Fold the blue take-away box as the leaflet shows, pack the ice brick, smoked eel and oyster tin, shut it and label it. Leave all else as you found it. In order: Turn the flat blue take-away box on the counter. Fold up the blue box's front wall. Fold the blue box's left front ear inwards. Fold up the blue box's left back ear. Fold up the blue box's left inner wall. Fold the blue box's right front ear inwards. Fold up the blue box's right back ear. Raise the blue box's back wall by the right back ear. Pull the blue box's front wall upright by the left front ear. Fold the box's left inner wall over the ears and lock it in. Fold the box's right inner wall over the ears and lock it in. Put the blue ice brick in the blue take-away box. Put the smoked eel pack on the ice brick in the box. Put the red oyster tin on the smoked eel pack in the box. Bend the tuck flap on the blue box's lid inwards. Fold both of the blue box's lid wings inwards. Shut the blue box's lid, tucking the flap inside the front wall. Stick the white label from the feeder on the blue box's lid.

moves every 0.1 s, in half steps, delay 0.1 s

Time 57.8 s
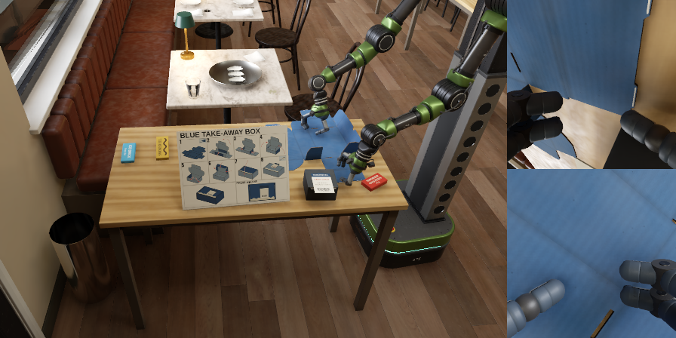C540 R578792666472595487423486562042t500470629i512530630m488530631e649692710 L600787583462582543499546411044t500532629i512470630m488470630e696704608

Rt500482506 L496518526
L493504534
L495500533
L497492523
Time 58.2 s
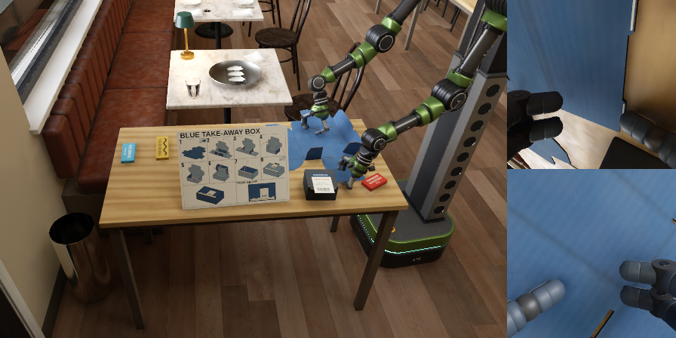C540 R578792666472595487423486562043t500470629i512530630m488530631e649691710 L601790585461582542499546411044t500531629i512470630m488470630e695703608

Rt500482506 L497486519497500499500
L496480517495498498500t500494500
L495474518493496499500t500492499
Rt500481506 L493470518491496500500t500490499
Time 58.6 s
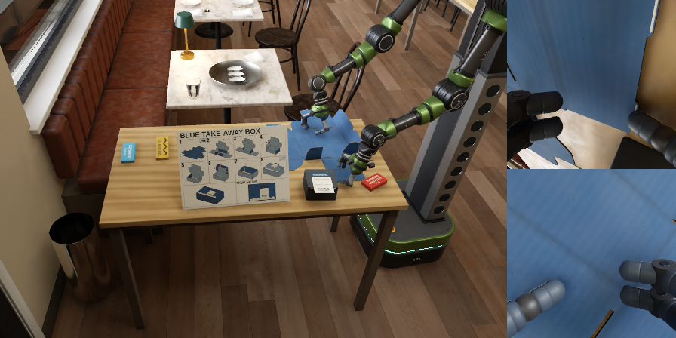C540 R578792666472595487423486562042t500470629i512530630m488530631e649691710 L601788587462583540500543410051t500538631i512470630m488470630e697704610

L494468520490496498500t500488498
L492464527488496499500t500487497
L490462533488496497500t500486497
L490462542488496499500t500486497
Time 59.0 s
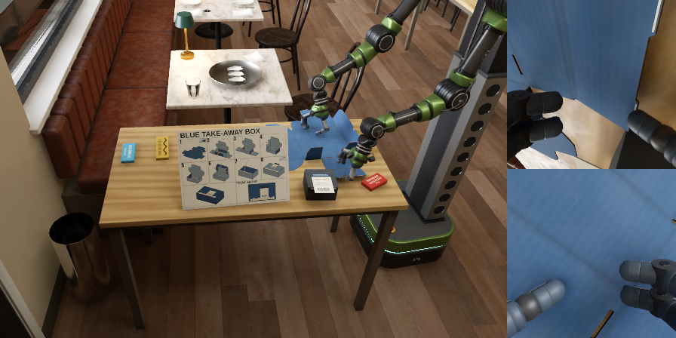C540 R578792666472595487423486562043t500470629i512530630m488530631e649691710 L600783588462586533503537407050t500537631i512470630m488470630e700705612

L489464551490496498500t500486497
L488470562497498499500t500486497
L487480571504500500500
Rt500480506 L488490573512504501500
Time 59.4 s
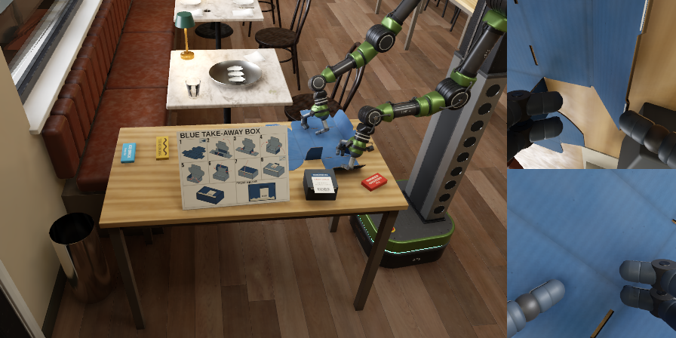C540 R578792666472595487423486562043t500470629i512530630m488530631e649691710 L599776594462589526505530405040t500528628i512470630m488470630e701706615

Rt500481506 L492500567518506501500t500499501
L495504548516506502500t500503502
Lt500505503
Lt500507503
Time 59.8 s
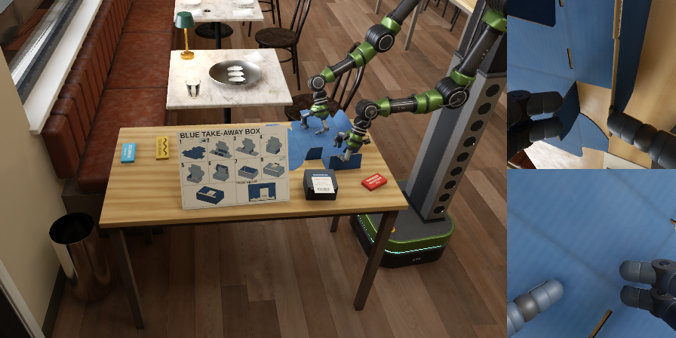C540 R578792667472595487423486562044t500469629i512530630m488530631e649691710 L597774605462586533503537407034t500521627i512470630m488470630e701706616

Rt500482506 Lt500507503
Lt500506502
Lt500505501
Rt500483506 Lt500504500
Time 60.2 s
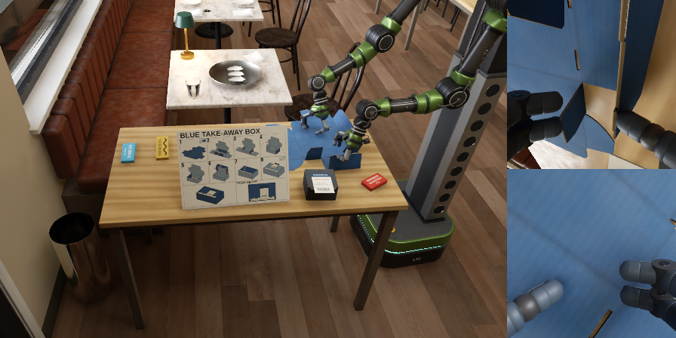C540 R578792667472595487423486562044t500469629i512530630m488530631e649691710 L597774606462586535502538408042t500529630i512470630m488470630e702706616

L497504503503500501500t500498499
L492514508507502501500t500493498i500503499m500503499
L492522506
L493528494495498498500
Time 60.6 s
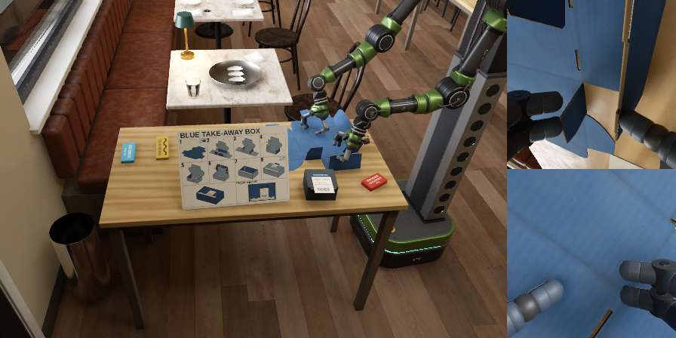C540 R578792667472595487423486562044t500469629i512530630m488530631e649691710 L597775606461585536502540408042t500529629i512470630m488471630e701706616

L496530482481494497500t500497500i500502500m500502500
L500530476467488499500t500498500i500502500m500502500
Rt500483506 L502528469466488502500t500498500i500502500m500502500
L505524461475490502500t500498500i500502500m500502500
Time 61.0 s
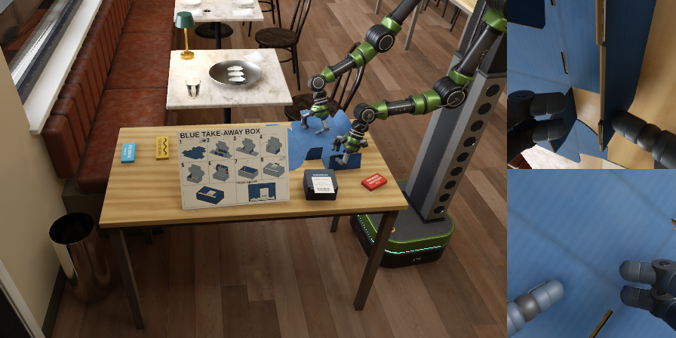C540 R578792667472595487423486562044t500469629i512530630m488530631e649691710 L596780604461588529504533406034t500524628i512473630m488474630e700705617

L504516459i500502500m500502500
L502510471t500497500i500502500m500502500
Rt500484506 Lt500497499i500503500m500503500
Lt500496499i500503500m500503500
